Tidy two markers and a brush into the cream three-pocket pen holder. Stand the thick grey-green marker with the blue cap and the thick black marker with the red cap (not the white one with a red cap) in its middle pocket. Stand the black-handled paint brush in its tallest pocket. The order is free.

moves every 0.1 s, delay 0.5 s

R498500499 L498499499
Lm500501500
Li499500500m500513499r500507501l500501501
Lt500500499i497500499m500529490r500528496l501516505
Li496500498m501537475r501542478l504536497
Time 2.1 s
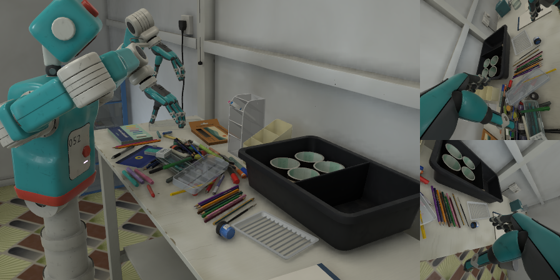C519 R475570485500600500596500471064t510492581i514569582m503570583r492570580l481569568e443535438 L471553535500600500404500529064t510508581i514431582m503430583r492430580l481431568e434548580

Lt500500498i497500498m501529471r502535465l505541479
Lm501514478r501517470l504528470
Lr500504484l501509475
Lm500501495r500500496l500500487
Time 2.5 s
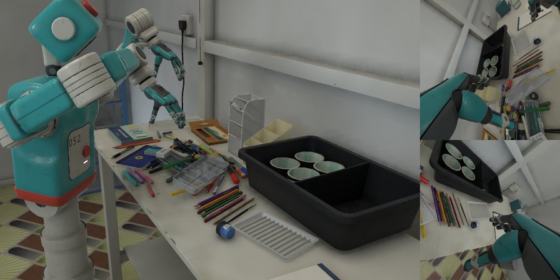C519 R475570485500600500596500471064t510492581i514569582m503570583r492570580l481569568e443535438 L471553535500600500404500529064t510508581i513431582m503437582r492433581l481432568e434548580

Lm500500497r500500496
L501506498500501500500t500494497i500509494
L504517495499502500500t500488493i500511493
L508528491498504501500i500511493
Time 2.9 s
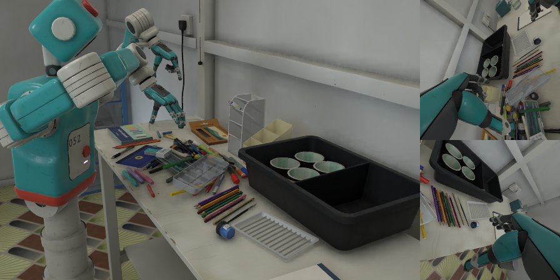C519 R475570485500600500596500471064t510492581i514569582m503570583r492570580l481569568e443535438 L471553535500600500404500529046t510507580i510431581m504471553r493473547l486475545e434548580

L512537488498506501500t500490495i500509497
R499499499 L515543486497507501500t500490498i500509499
L517546484497507501500t501487499i501512500
L520545481497507502500t501488500i501511500
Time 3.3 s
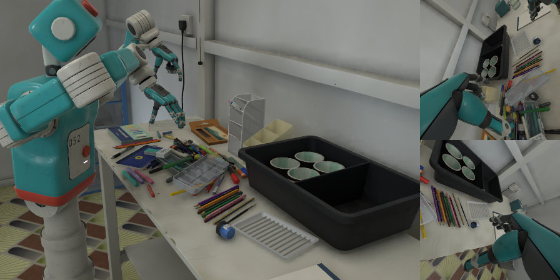C519 R475570485500600500596500471064t510492581i514569582m503570583r492570580l481569568e443535438 L471555535500600500404500530041t510504578i510436578m504471550r493473544l486474540e435549580

L523542478497507502500t501492500i501505500
L527537476497507501500i500503500
L530532474497507501500t500501500
L534527470497507501500t500501500
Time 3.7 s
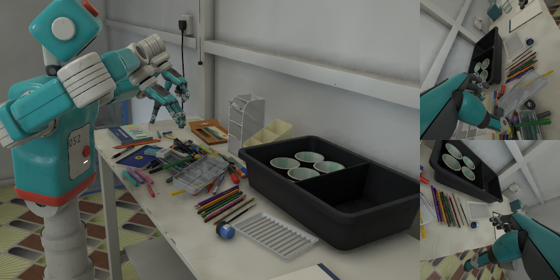C519 R475570485500600500596500471064t510492581i514569582m503570583r492570580l481569568e443535438 L478572529498600496408500538021t510491573i510448573m504471550r493473543l486474540e444566577

L536523467497507501500i500502499
L536518466497507501500t501494497i502509496m500500499l500500499
L537515466497506501500t500499499i500501499
L536513468497506501500t500499500
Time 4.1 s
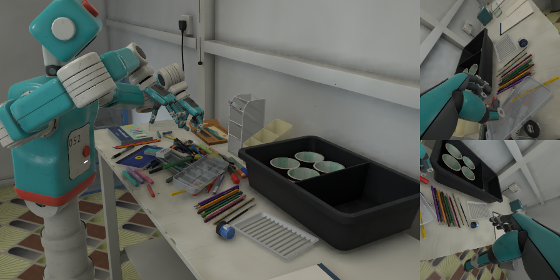C519 R475570485500600500596500471064t510492581i514569582m503570583r492570580l481569568e443535438 L489590520494599491412499548007t511481573i511456573m504472549r493473543l486474540e448578573

L534512470498505500500i499496502l501500500
L529511475498504500500m500500501
L523511480
L516510485499501500500
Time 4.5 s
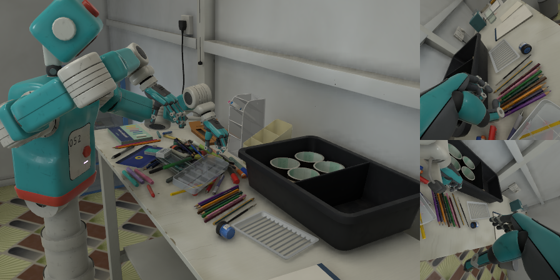C519 R475570484500600500596500471064t510492581i514569582m503570583r492570580l481569568e443535438 L505600506490599488418499557004t511480571i512461572m504472549r493473543l486474539e459587558

L510508490
L505504495
L500501498
hold
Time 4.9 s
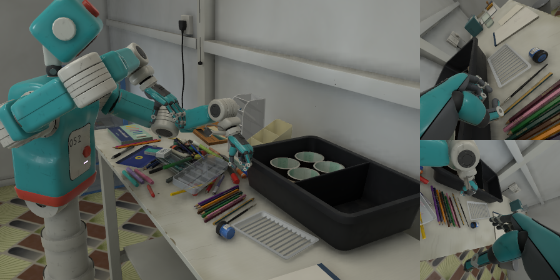C519 R475570484500600500596500471064t510492581i514569582m503570583r492570580l481569568e443535438 L520606494488598486422500563006t511480572i511457573m504472549r493473543l486474539e467586541

L498499500
hold
hold
R498502500 L498502499
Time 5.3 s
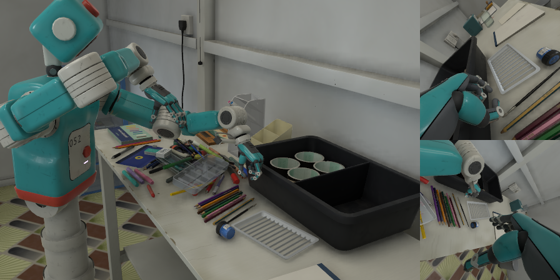C519 R475570485500600500596500471064t510492581i514569582m503570583r492570580l481569568e443535439 L524609490488598486423500563006t511480572i511457573m504472549r493473543l486474539e470585534

R498509500e503514499 L498509499e500511494
R499518499e505524498 L497517500e500522494
R499524499e505528498 L498523500e500526494
R499524499e504526498 L498523499e501524495
R498522499e504525499 L497522500e501523496
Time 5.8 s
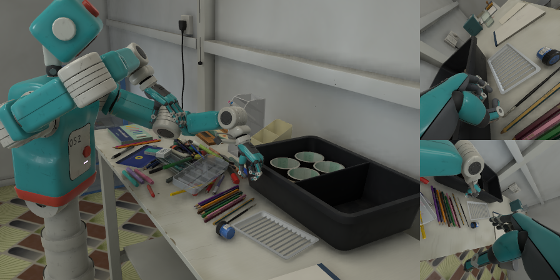C519 R475570485500600500596500471064t510492581i514569582m503570583r492570580l481569568e443535439 L524609490488598485422500563006t511480572i511457573m504472549r493473543l486474539e470585534

R498519499e503523499 L497519500e501521496
R498517500e503521499 L498516500500500500500e502520496
R498511500e502520500 L498511499e503518496
L498503499e503510497
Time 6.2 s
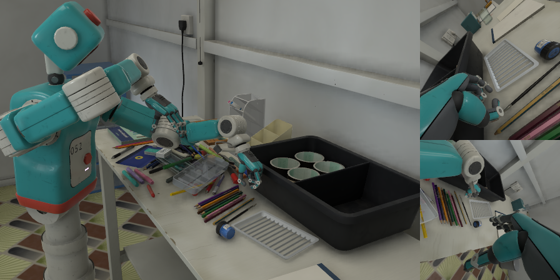C519 R475577485500600500596500471064t510492581i514569582m503570583r492570580l481569568e445543438 L524616490488598485423500563006t511480572i511457573m504472549r493473543l486474539e469593532

Le502502497
hold
hold
hold
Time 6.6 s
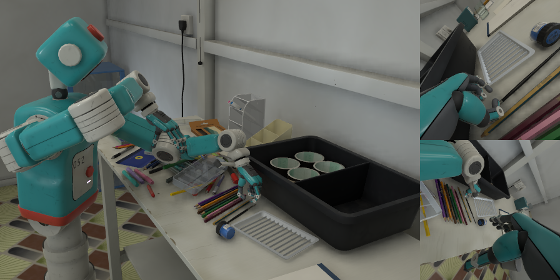C519 R475587485500600500596500471064t510492581i514569582m503570583r492570580l481569568e446553438 L524626490488598485422500563006t511480572i511457573m504472549r493473543l486474539e469603532

hold
Le503493504
Le504489509
Le505487510
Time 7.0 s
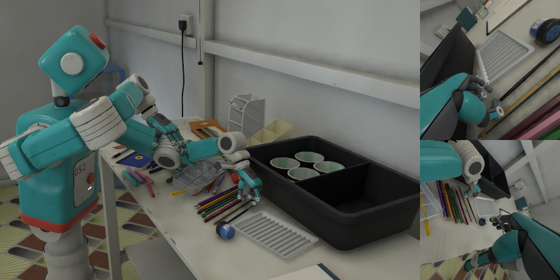C519 R475587485500600500596500471064t510492581i514569582m503570583r492570580l481569568e446555438 L524626490488598485422500563006t511480572i511457573m504472549r493473543l486474539e470606531

Le505487509
Le504487507
hold
hold
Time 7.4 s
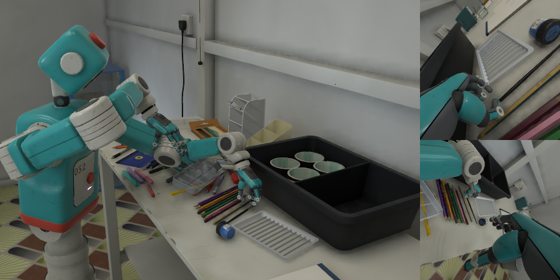C519 R475587485500600500596500471064t510492581i514569582m503570583r492570580l481569568e446555438 L524626490488598486423500563006t511480572i511457573m504472549r493473543l486474539e470605532

R498500499
hold
hold
hold
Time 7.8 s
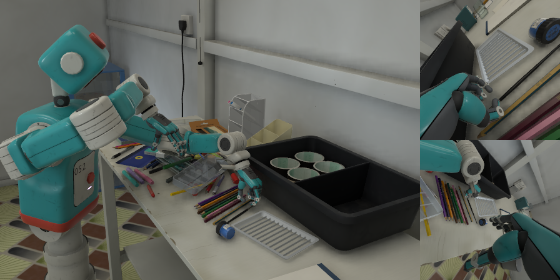C519 R475587485500600500596500471064t510492581i514569582m503570583r492570580l481569568e446555438 L524626490488598485422500563006t511480572i511457573m504472549r493473543l486474539e472600538

L498502499
L498504498
L499504497500501500500
L499504497
L499504498
L498504499
L498504499
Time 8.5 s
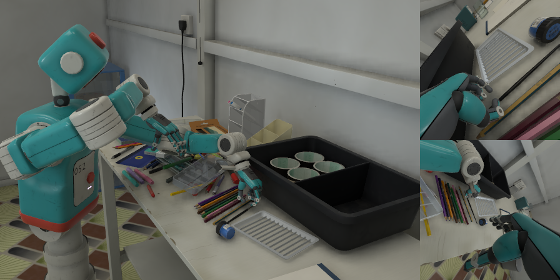C519 R475588485500600500596500471064t510492581i514569582m503570583r492570580l481569568e446555438 L524627490488598485422500563006t511480572i511457573m504472549r493473543l486474539e472600538

L498505499
L498505499
L497504500
L498499500
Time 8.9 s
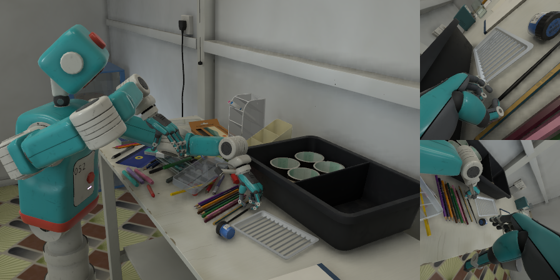C519 R475588485500600500596500471064t510492581i514569582m503570583r492570580l481569568e446555438 L525629489488598485423500564006t511480572i511457573m504472549r493473543l486474539e472600536

Lt500501500
L498499499
hold
L497499500
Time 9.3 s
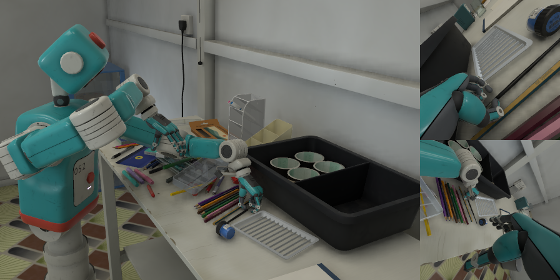C519 R475587485500600500596500471064t510492581i514569582m503570583r492570580l481569568e446555438 L525631489488598485423500564006t511480572i511457573m504472549r493473543l486474539e472601536

hold
hold
Lt500495501i500505500
Lt500495500
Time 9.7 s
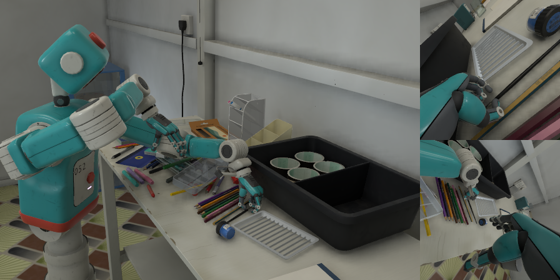C519 R475588485500600500596500471064t510492581i514569582m503570583r492570580l481569568e446555438 L525631489488598486423500564006t511481572i511457573m504472549r493473543l486474539e472601536

Li501505500
Lt500497500i501506500
Lt500498500i501506499
Lt500498500
Lt500500499i500502499
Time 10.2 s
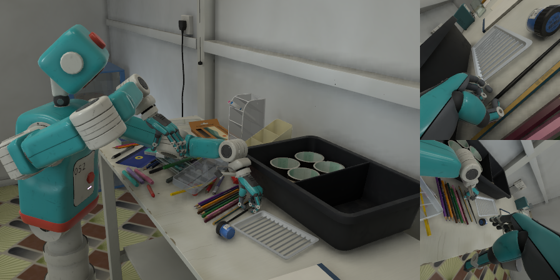C519 R475588485500600500596500471064t510492581i514569582m503570583r492570580l481569568e446555438 L525631489488598485423500564006t511480572i511458573m504472549r493473543l486474539e472601536

Lt501496497i501504497m500500499r500500499
Li501505496m500500498r500500498l500500498
Lt501494497i501506497
Lm500500498r500500498
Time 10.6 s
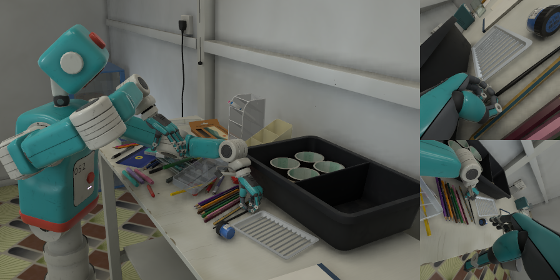C519 R475588485500600500596500471064t510492581i514569582m503570583r492570580l481569568e446555438 L525631489488598485423500564000t511476572i512464574m504472549r493473543l486474539e472601536

Lm500500498r500500498l500500498
L498498500
L497493500
L497488500m500500498r500500498l501499499
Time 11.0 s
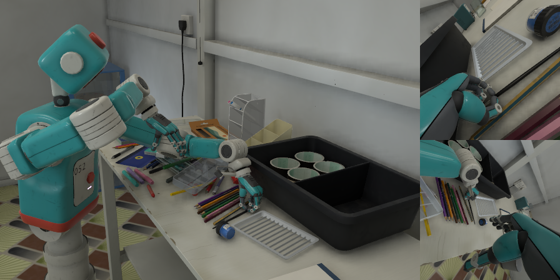C519 R475588485500600500596500471064t510492581i514569582m503570583r492570580l481569568e446555438 L525631489488598485423500564000t512476572i513465573m504472548r493473542l486474538e472601536

L496485501501500499500
L494483502502500497500
L490477505505501494500
L486469509508501492500m500499499r500499499l500499499
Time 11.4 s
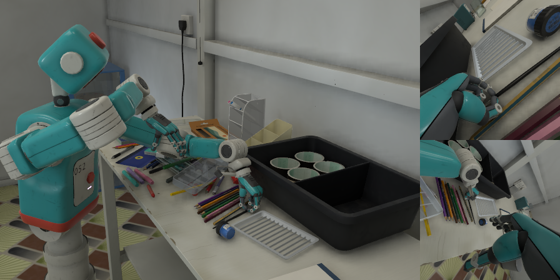C519 R475588485500600500596500471064t510492581i514569582m503570583r492570580l481569568e446555438 L525631489488598485423500564000t512476572i513465574m504472546r493474540l486474536e472601536

L483461513511501489500
L483456517513502487500
L488455523514502486500
L495458529514502485500
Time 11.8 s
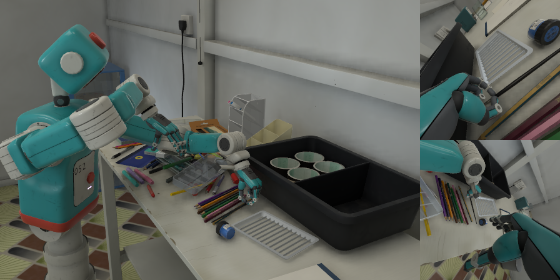C519 R475588485500600500596500471064t510492581i514569582m503570583r492570580l481569568e446555438 L523624490491599488423501564000t511476572i513465574m504472544r493473539l486473535e472599539

L503462534514502485500
L509466537514502486500
L511468539514502486500
L512468539514502486500
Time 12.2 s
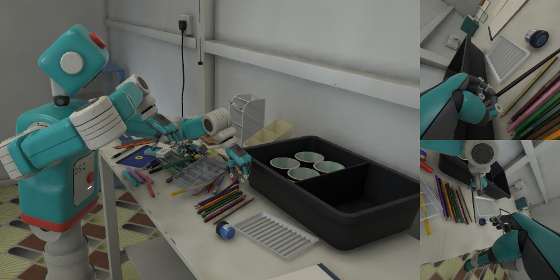C519 R475588485500600500596500471064t510492581i514569582m503570583r492570580l481569568e446555438 L518610495505600502425502566000t511476572i513465574m504471543r493473538l486472534e472594545

L512468539514502486500
L512469539514502485500
L514471539515502485500
L516473540515502485500
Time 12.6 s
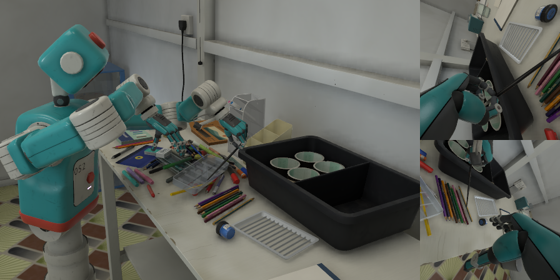C519 R475588485500600500596500471064t510492581i514569582m503570583r492570580l481569568e446555438 L521591513529592525428505569000t511476572i513465574m504471543r493473538l486472534e470584554

L518477541515502485500
L520482542515502485500
L523487543514502485500
L525491542514502485500
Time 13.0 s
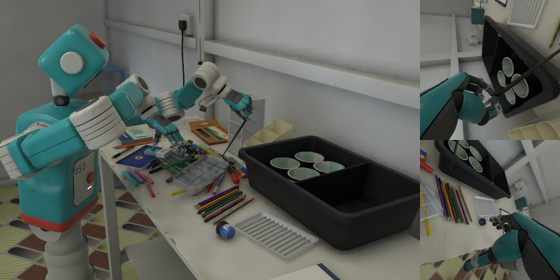C519 R475588485500600500596500471064t510492581i514569582m503570583r492570580l481569568e446555438 L526579528547579539431505572000t511476572i513465574m504471543r493473538l486472534e467580559

L526495539513502486500
L524499534512502488500
L520501528510501490500
L516502521508501492500
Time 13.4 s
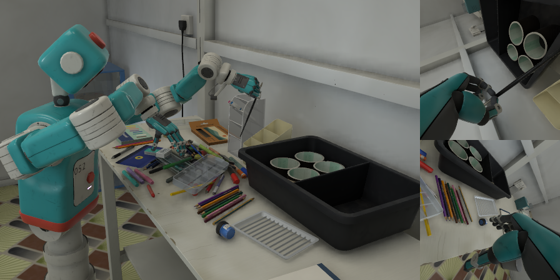C519 R475588485500600500596500471064t510492581i514569582m503570583r492570580l481569568e446555438 L535569547563557553434503575000t511476572i513465574m504471543r493473538l486472534e464578563

L511501515506501494500
L506501509504501496500
L502500504502500498500
hold
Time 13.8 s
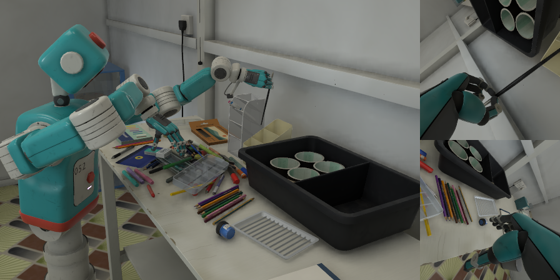C519 R475588485500600500596500471064t510492581i514569582m503570583r492570580l481569568e446555438 L547566565574532560437502577000t511476572i513465574m504471543r493473538l486472534e464578563

hold
hold
hold
L497505499498497500500
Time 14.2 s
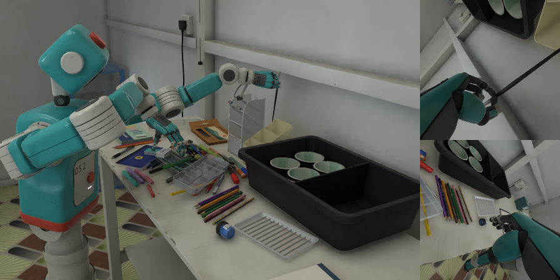C519 R475588485500600500596500471064t510492581i514569582m503570583r492570580l481569568e446555438 L553567572577520561438500578000t511476572i513465574m504471543r493473538l486472534e467577559

L498511499496493499500
L499517500494489498500
L500521500493487498500
L500525500493488498500
L499529501494489499500
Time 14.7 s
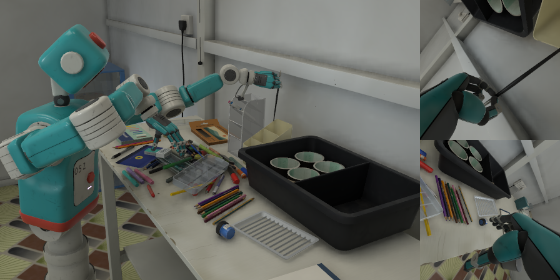C519 R475588485500600500596500471064t510492581i514569582m503570583r492570580l481569568e446555438 L554567573577519561438500578000t511476572i513465574m504471543r493473538l486472534e467577558

L498533503495492500500
L498534503496495501500
L497530502497496501500
L497524501
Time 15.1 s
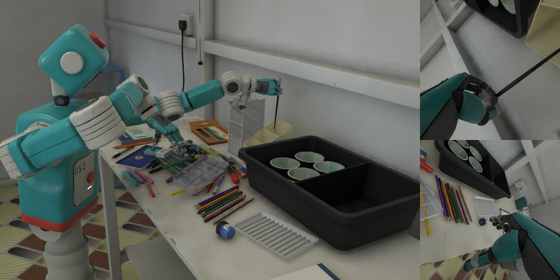C519 R475588485500600500596500471064t510492581i514569582m503570583r492570580l481569568e446555438 L554574574567523570427507568000t511476572i513465574m504471543r493473538l486472534e467581558

L497517501499498500500
L497512500
L497509499
L497507499
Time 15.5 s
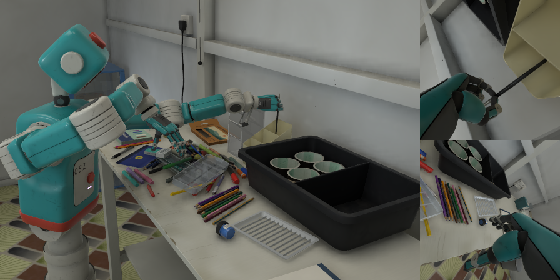C519 R475588485500600500596500471064t510492581i514569582m503570583r492570580l481569568e446555438 L555588575559528576419512558000t511476572i513465574m504471543r493473538l486472534e467588557

hold
hold
hold
hold
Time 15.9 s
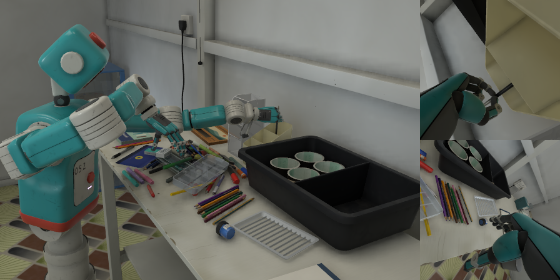C519 R475588485500600500596500471064t510492581i514569582m503570583r492570580l481569568e446555438 L555597576556530577417513555000t511476572i513465574m504471543r493473538l486472534e467592556

Lt501496498i501504497m500500499
Lt500498499i500502499m500500499
Lt500501500i500499500m500500501
Lt500503500i500496500m500500501
Lt500506500i500494500
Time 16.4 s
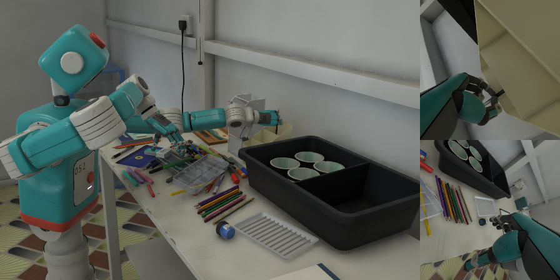C519 R475588485500600500596500471064t510492581i514569582m503570583r492570580l481569568e446555438 L555599576556530577417513555000t511476572i513465574m504471543r493473538l486472534e467592556

Lt500505500i499492500m500500502r500500502l500500502
Lm500500503r500500503l500501503
Lm500500504l500501502
Li499499499r500502502l501502502
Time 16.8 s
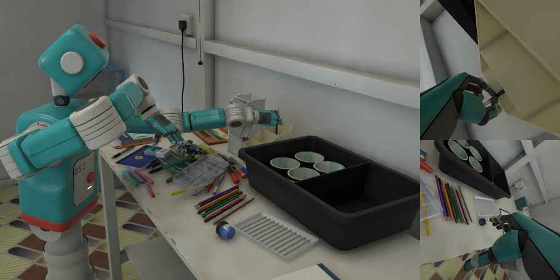C519 R475588485500600500596500471064t510492581i514569582m503570583r492570580l481569568e446555438 L555599576556530577417513555000t512477572i513465574m504471543r493473538l486472534e467592556

Lm500500502r500501502l500501502
Lr500501502
Ll500500501
Lm500500501r500500501l500500501
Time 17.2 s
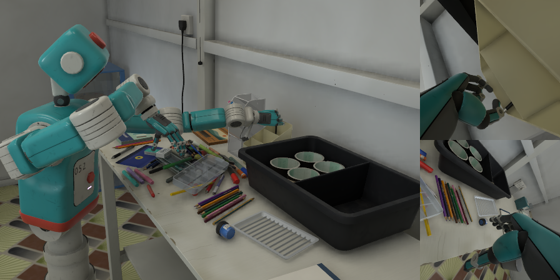C519 R475588485500600500596500471064t510492581i514569582m503570583r492570580l481569568e446555438 L555599576556530577417513555008t512482572i512457574m504471546r493473540l486473536e467592556

hold
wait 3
R498495499e500497501 L496495499e501493498
R498488499e500491501 L496487499e501486497
R498481500e499484501 L496480499e502480495
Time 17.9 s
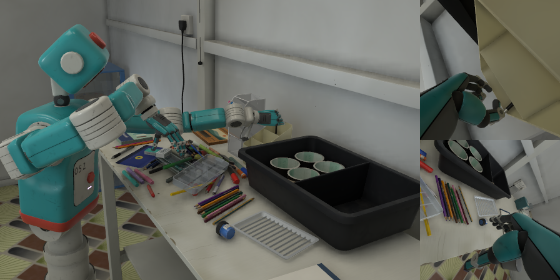C519 R475588485500600500596500471064t510492581i514569582m503570583r492570580l481569568e446555438 L555599576556530577417513555009t512482572i511456573m504471549r493474543l486474539e467592556

R498476500e498479501 L496475499e503477494
R498473499e498478501 L497472499e503475493
R498476499e498480501 L497475498e503476493
R499479499e499481501 L497478498e502478494
R499480499e499482501 L496480499e502479494
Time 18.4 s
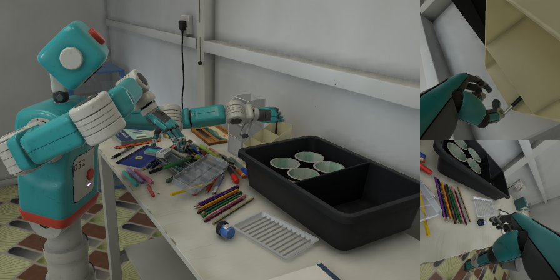C519 R475584485500600500596500471064t510492581i514569582m503570583r492570580l481569568e446553438 L555595576556530577417513555009t512482572i511456573m504471549r493474543l486474539e467589556

R498480499e500481501 L496479499e502478494
R498478499e499480501 L497478499e502475494
R498480499e499482501 L497479498e503477494
R498482499e500484501 L496482498e502480494
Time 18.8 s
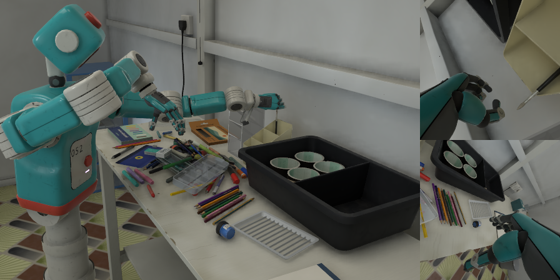C519 R475573485500600500596500471064t510492581i514569582m503570583r492570580l481569568e445544438 L555585576556530577417513555009t512482572i511456573m504471549r493474543l486474539e467579555

R499484499e501484501 L496484498e502480493
R499489500e501487501 L496489499e503482492
hold
hold
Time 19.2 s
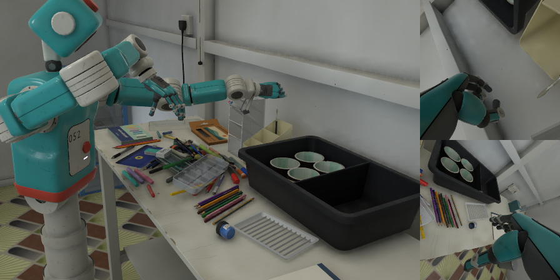C519 R475564485500600500596500471064t510492581i514569582m503570583r492570580l481569568e444535438 L555576577556530577417513555009t512482572i511456573m504471549r493474543l486474539e467570553

R498500499
hold
hold
Li500500501
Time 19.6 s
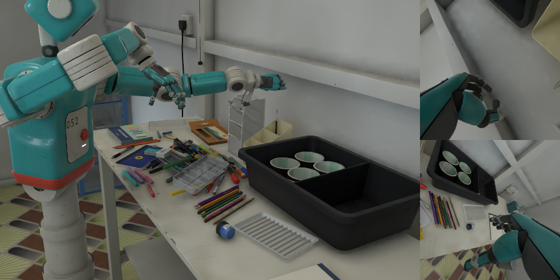C519 R475559485500600500596500471064t510492581i514569582m503570583r492570580l481569568e444527438 L555570577556530577417513555009t512482572i511456573m504471549r493474543l486474539e468562552

L496498498t500502504i500496505m500500505
Lt500510509i500488509m499498517
Lt499520510i501479509m499482530
Lt499523505i504479504m500465528
Lt499516501m502462518
Lt499509499i502495499m500474505
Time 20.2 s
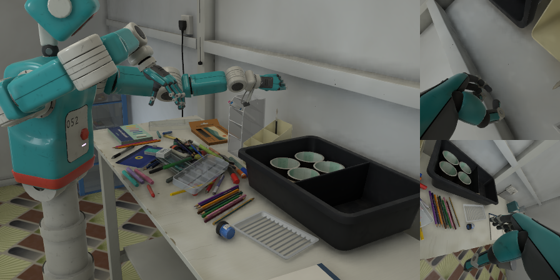C519 R475559485500600500596500471064t510492581i514569582m503570583r492570580l481569568e444527438 L555571577556530577417513555009t512482572i511456573m504471549r493474543l486474539e468562551

Li502498499m500487500
hold
L494500497499499500500t500490501i501506500m500509500
L486503491496498501500t500486501i500510500m500512500
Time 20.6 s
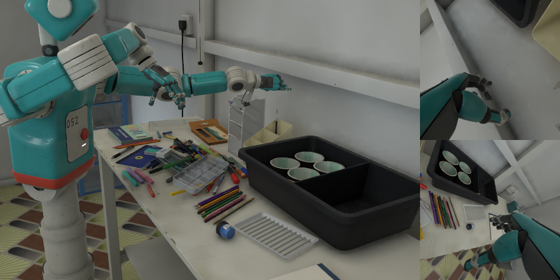C519 R475559485500600500596500471064t510492581i514569582m503570583r492570580l481569568e444527438 L555570576556530577417513555043t511499583i513435583m504458577r493474543l486474539e468562551

L477505485492496501500m500512500
L469508480489493500500t500490500i500509500m500512500
R498499499 L463511475486492500500t500496500i500506500m500505500
L459512472484492501500t500494500i500504500m500505500
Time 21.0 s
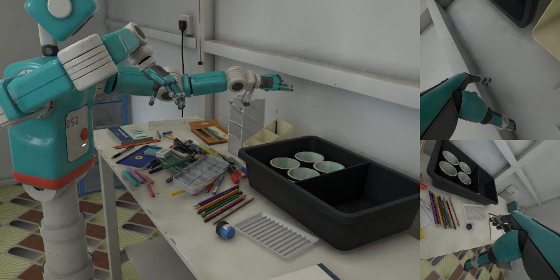C519 R475559485500600500596500471064t510492581i514569582m503570583r492570580l481569568e444527438 L555570576556530577417513555064t510508581i515433583m504431583r493474543l486474539e468562551

L458513471484491501500i500504500m500502500
L458514470483491501500t500496499i500501499m500503499
L459514470483491501500t500499500i500501500m500501500
L459514471483491502500i500502500
